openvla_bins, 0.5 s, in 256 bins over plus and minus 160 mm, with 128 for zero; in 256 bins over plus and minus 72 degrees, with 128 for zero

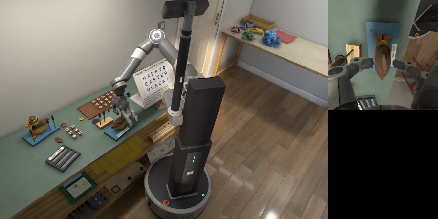R -306 48 1791, -6 75 66, 81 42 -41, 43, tips 0 -34 158, 30 124 157, 0 32 160, -30 124 157. Base. Camera 2202, 8 -74 -67

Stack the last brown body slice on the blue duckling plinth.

147 73 76 129 126 130 73 128 128 128 128 128 128 128 128 128 128 128 128 128 128 128
